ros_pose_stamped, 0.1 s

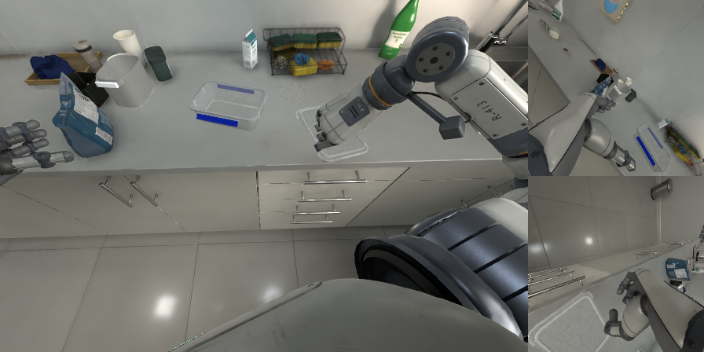R 343 -295 969, 49 -30 -82, -10 91 -39, 17, tips 17 24 106, 17 69 108, 6 44 74, -10 40 67, -21 39 60. L 417 202 1076, 49 -82 -31, -84 -54 10, 96, tips 15 12 123, 21 -106 124, 4 -106 125, -13 -107 122, -28 -104 102. Camera 104 -26 1305, 49 -20 -85, -38 -93 0
right_pose: {position: {x: 0.3430, y: -0.2946, z: 0.9691}, orientation: {x: -0.097, y: 0.948, z: -0.183, w: 0.241}}
right_gripper: {position: 0.0172}
right_thumb: {thumb_x: 0.0172, thumb_y: 0.0240, thumb_z: 0.1062}
right_index: {index_x: 0.0172, index_y: 0.0689, index_z: 0.1077}
right_middle: {middle_x: 0.0063, middle_y: 0.0435, middle_z: 0.0742}
right_ring: {ring_x: -0.0096, ring_y: 0.0404, ring_z: 0.0665}
right_little: {little_x: -0.0213, little_y: 0.0391, little_z: 0.0598}
left_pose: {position: {x: 0.4169, y: 0.2016, z: 1.0764}, orientation: {x: 0.724, y: -0.363, z: 0.496, w: 0.315}}
left_gripper: {position: 0.0960}
left_thumb: {thumb_x: 0.0150, thumb_y: 0.0120, thumb_z: 0.1231}
left_index: {index_x: 0.0211, index_y: -0.1056, index_z: 0.1242}
left_middle: {middle_x: 0.0040, middle_y: -0.1062, middle_z: 0.1253}
left_ring: {ring_x: -0.0126, ring_y: -0.1069, ring_z: 0.1215}
left_little: {little_x: -0.0282, little_y: -0.1044, little_z: 0.1022}

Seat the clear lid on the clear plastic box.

right_pose: {position: {x: 0.3460, y: -0.2962, z: 0.9667}, orientation: {x: -0.016, y: 0.959, z: -0.161, w: 0.233}}
right_gripper: {position: 0.0173}
right_thumb: {thumb_x: 0.0171, thumb_y: 0.0236, thumb_z: 0.1062}
right_index: {index_x: 0.0170, index_y: 0.0688, index_z: 0.1077}
right_middle: {middle_x: 0.0063, middle_y: 0.0435, middle_z: 0.0741}
right_ring: {ring_x: -0.0097, ring_y: 0.0409, ring_z: 0.0663}
right_little: {little_x: -0.0209, little_y: 0.0386, little_z: 0.0591}
